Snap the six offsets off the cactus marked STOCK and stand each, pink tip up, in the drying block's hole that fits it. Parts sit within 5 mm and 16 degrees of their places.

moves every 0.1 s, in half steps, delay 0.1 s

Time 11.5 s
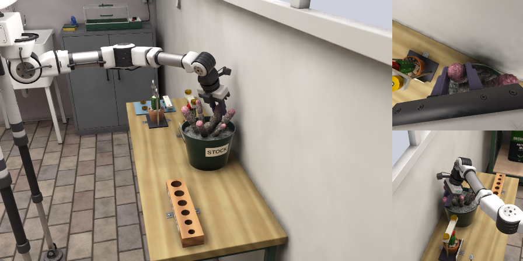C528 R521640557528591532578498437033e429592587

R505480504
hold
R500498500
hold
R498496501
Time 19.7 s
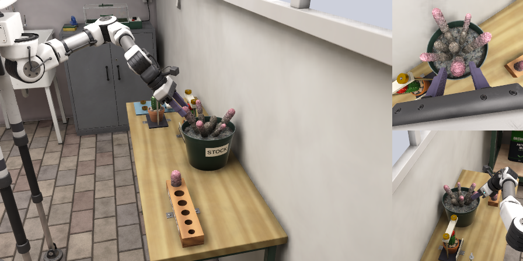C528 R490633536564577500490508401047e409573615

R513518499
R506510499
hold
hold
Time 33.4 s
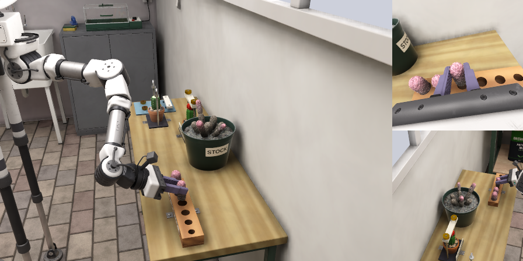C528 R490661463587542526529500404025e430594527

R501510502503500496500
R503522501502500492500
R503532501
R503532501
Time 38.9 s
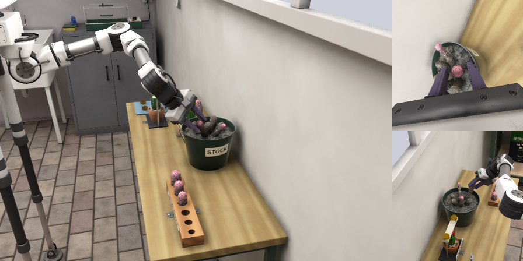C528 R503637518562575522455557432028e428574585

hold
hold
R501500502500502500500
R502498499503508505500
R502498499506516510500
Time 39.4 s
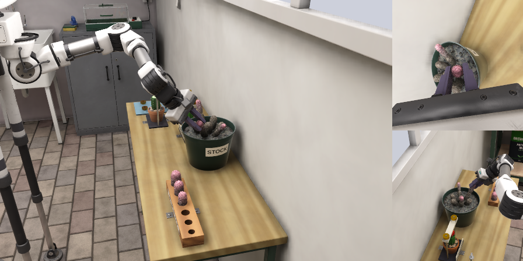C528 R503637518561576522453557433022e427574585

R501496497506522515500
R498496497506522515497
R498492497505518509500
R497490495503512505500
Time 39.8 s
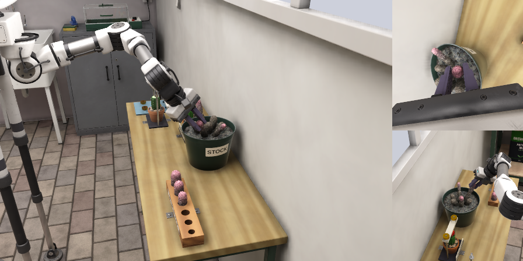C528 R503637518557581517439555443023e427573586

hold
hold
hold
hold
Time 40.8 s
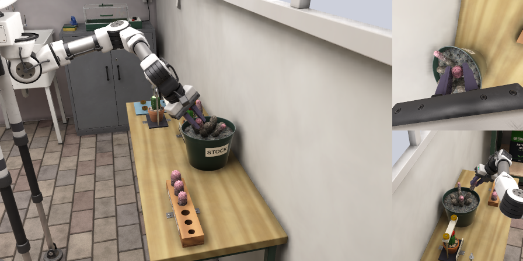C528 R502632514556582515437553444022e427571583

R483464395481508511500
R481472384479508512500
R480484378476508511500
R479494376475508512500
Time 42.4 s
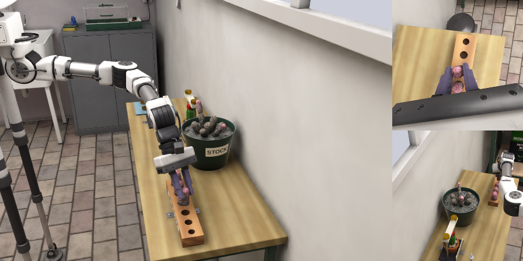C528 R491662450528587459418500443022e434603555

hold
hold
R501512497
R502526495
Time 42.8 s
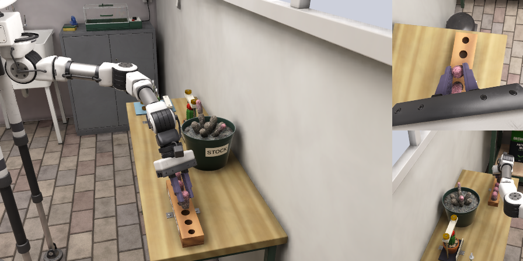C528 R491663450528587459418500443022e434604554

R500534496
R502532499
R500530500
R500526500
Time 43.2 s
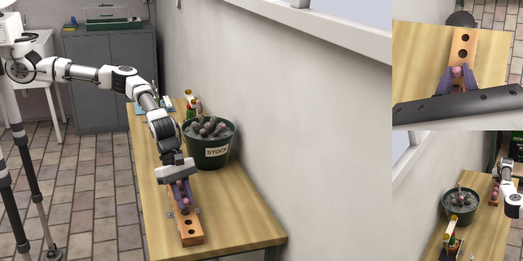C528 R491670449528587459418500443022e434607553

R500520500
R501514502
R500508500
R500504500
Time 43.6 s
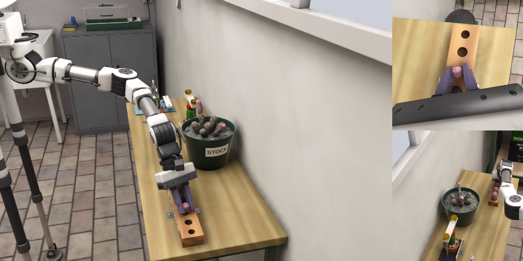C528 R491673449528587459418500443022e433609553

hold
hold
R500502500501500502514
hold
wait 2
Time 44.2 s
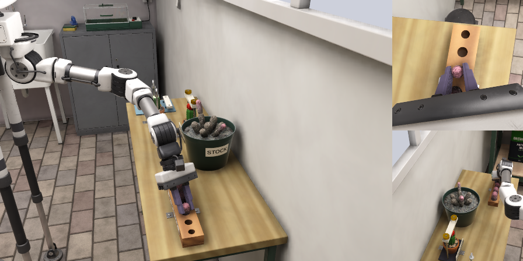C528 R491673449528587459418500443029e433609553

R500502500
hold
R500490504
R497472511
R496450525497494499500
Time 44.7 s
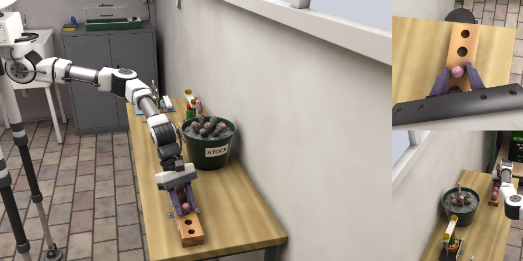C528 R491672450528587459418500443036e434608554

R497434543494488501500
R498424565492482502500
R497424582493478504500
R498430591492474502500
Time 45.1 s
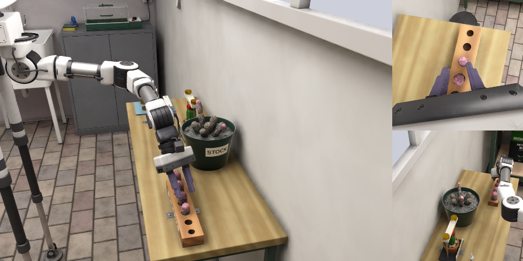C528 R490658460531586459423497436036e434601568

R499436597490474503500
R500440598490474503500
R500442603491474505500
R500444603491474505500
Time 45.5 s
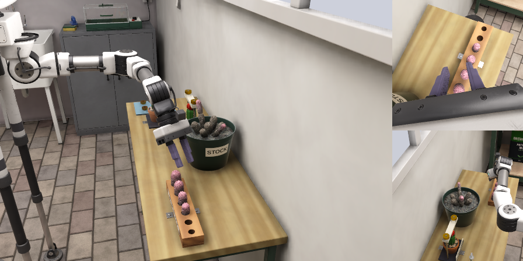C528 R490647477536584459435492425036e430597583

R501448605491474505500
R501450605490474503500
R502452606492474502500
R502452606492474502500
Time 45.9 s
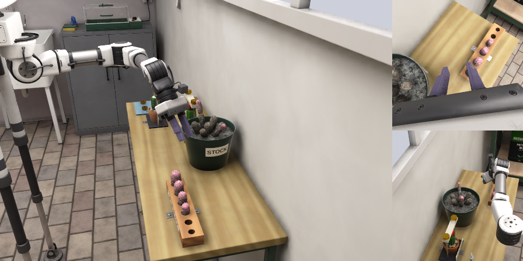C528 R490635501543582461452484414036e420592604

R503456608491474505500
R503458608491474505500
R504458610490474503500
R504460610490474503500
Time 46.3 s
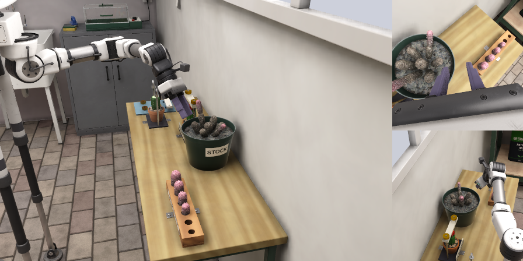C528 R491627520547581464467478408036e412591615

R508464612490474503500
R512474608493476504500
R516484603495478503500
R517500580497484502500
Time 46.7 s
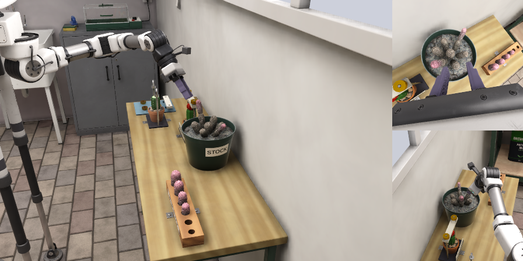C528 R493619545552580469487471405036e399590627

R519516547
R517520518498498501500
R510514506
hold
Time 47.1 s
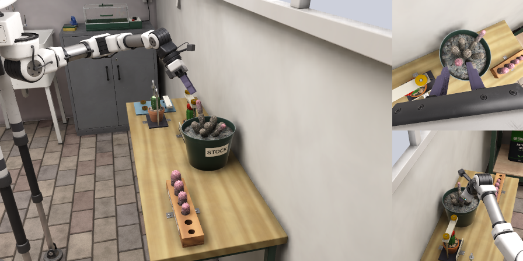C528 R497621554552580470492469405036e397592628

hold
hold
R507514492
R512528484
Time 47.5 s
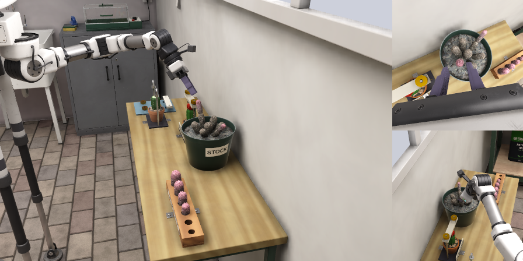C528 R497622554553580470492469405036e398593628

R516540480
R518540483
R516534489
R511524491
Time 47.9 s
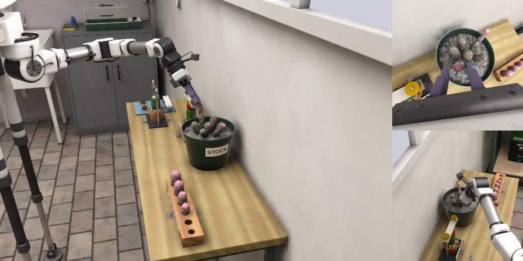C528 R500630550552580470492469405036e401596626

R506512494
R502504499
hold
R501500502500500500480
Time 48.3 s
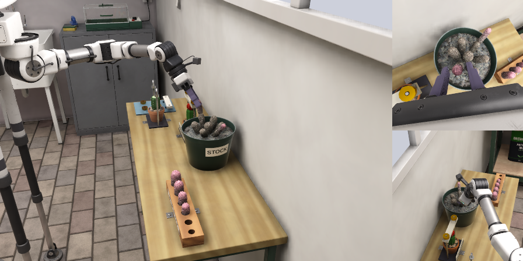C528 R501632549553580470492469405036e402597625

R500500500
hold
hold
hold
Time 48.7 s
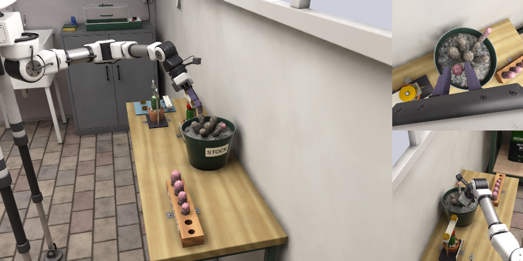C528 R501632549552580470492469405022e402597625

hold
R500500500500502500500
R500498500501510497500
R500498500503518494500
R499496503507524492500
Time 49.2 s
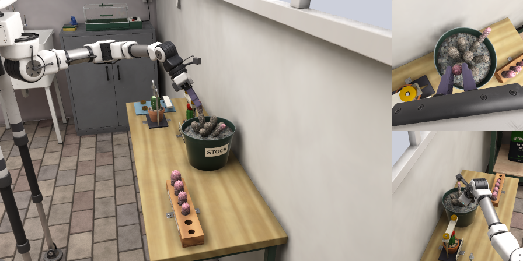C528 R501631549552579468487470405019e401598625

R498496501507524492500
R498494501503518494500
R498494501503512496500
hold
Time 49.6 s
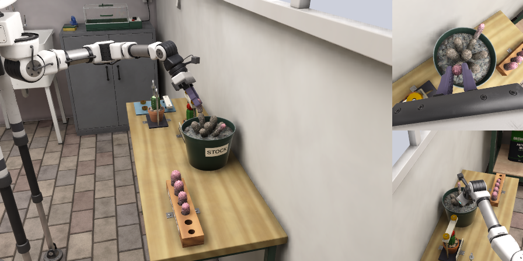C528 R501630550551578463473474407019e400598626

hold
hold
R499488487
R496478468500502500500
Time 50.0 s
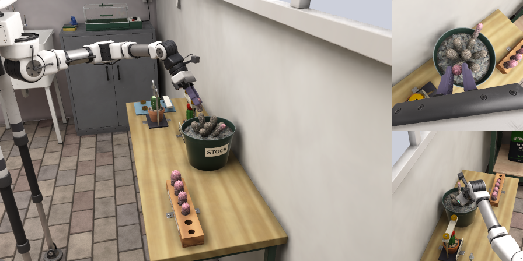C528 R501629549551578463471475408019e400598626

R493478438503506501500
R492486413505510502500
R492494392508512502500
R493500385511514503500
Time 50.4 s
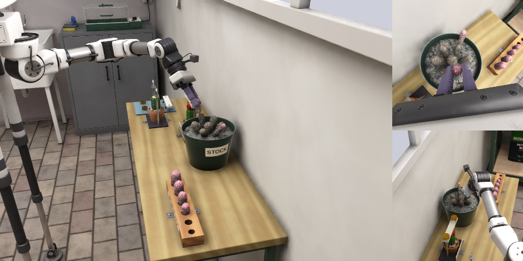C528 R499626533548579463466478409019e408593619

R492506383511516503500
R492510383511518503500e560488423
R494512382511516503500e557494418
R494514382511516503500e555490410
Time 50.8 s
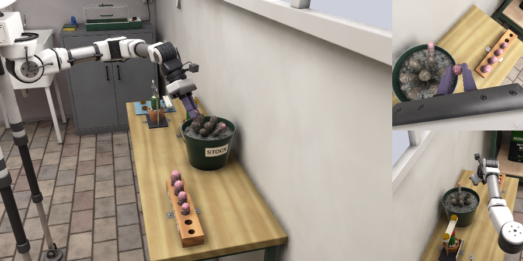C528 R498628509542584464456484412019e421590603

R492516383511516503500
R491518386511516503500
R493520385511516503500
R493524385511518503500
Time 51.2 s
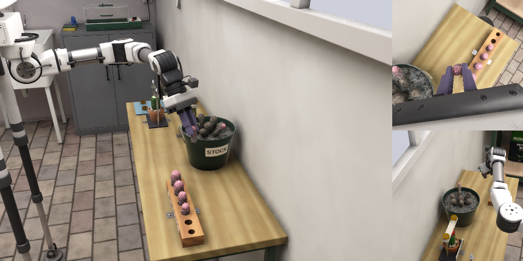C528 R496631489536587466448489416019e428588589

R494530387511518503500
R493536389511516503500
R491540390510516501500
R493546394510516501500
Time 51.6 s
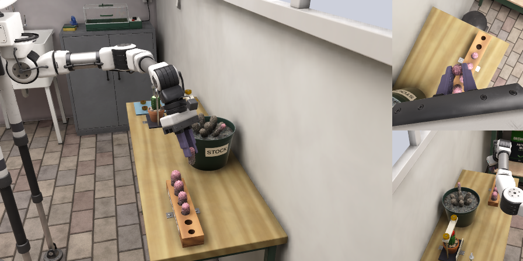C528 R495638466530590469438494422019e434588566

R495556400511516503500
R494566407509516504500
R494578423508514502500
R498582444507512501500
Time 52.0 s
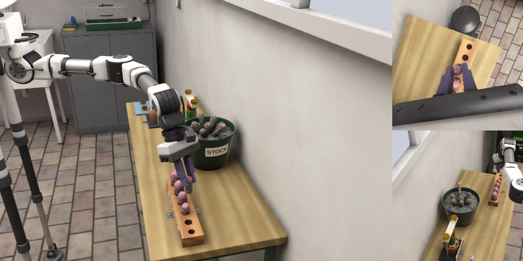C528 R493652444524593473429498430019e433595538

R500574468
R501556486503504501500
R500530496
hold
